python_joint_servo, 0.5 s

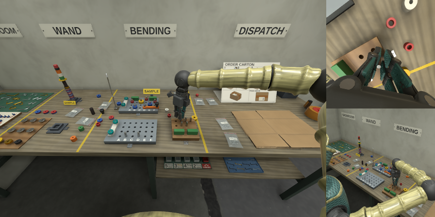R joints 112 29 70 104 -74 -77 18, 713 -18 843, 1 1 -100, 78 -63 0, 10. Torso joints 459. Base. Head 7 37. Camera 137 10 1321, 79 10 -60, 12 -99 0
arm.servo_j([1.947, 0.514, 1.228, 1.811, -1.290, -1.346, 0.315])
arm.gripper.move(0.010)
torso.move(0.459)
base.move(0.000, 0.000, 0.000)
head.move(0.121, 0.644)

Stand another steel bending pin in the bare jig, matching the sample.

arm.servo_j([1.983, 0.406, 1.280, 1.833, -1.237, -1.360, 0.443])
arm.gripper.move(0.000)
torso.move(0.457)
